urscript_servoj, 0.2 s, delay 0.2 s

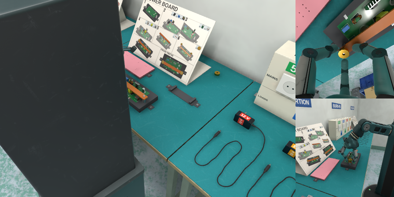R joints 49 10 92 -10 -63 -164, 346 -330 71, 0 0 -100, -45 89 0, 39, tips 0 -27 153, 25 14 152, -24 14 152. Torso joints 828. Base. Camera -426 51 754, 57 -41 -71, -60 -80 -2
servoj([0.8525, 0.1701, 1.6085, -0.1781, -1.1045, -2.8675])
rq_move(189)
set_thumb([0.000, -0.027, 0.153])
set_index([0.025, 0.014, 0.152])
set_middle([-0.024, 0.014, 0.152])
set_torso([0.828])
set_base([0.000, 0.000, 0.0000])

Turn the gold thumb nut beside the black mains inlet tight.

servoj([0.8506, 0.1749, 1.6012, -0.1800, -1.1026, -2.8639])
rq_move(213)
set_thumb([0.000, -0.019, 0.152])
set_index([0.018, 0.011, 0.152])
set_middle([-0.018, 0.010, 0.152])
set_base([0.000, 0.000, -0.0004])
